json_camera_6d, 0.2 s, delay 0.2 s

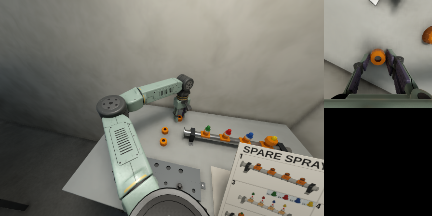R 116 56 713, 0 77 64, -92 25 -30, 45. Base. Camera 533, 0 -76 -65
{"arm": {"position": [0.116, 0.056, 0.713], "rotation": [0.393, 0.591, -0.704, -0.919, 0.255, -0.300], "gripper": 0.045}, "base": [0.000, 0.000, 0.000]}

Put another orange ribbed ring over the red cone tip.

{"arm": {"position": [0.116, 0.056, 0.712], "rotation": [0.393, 0.592, -0.704, -0.920, 0.255, -0.299], "gripper": 0.031}, "base": [0.000, 0.000, 0.000]}
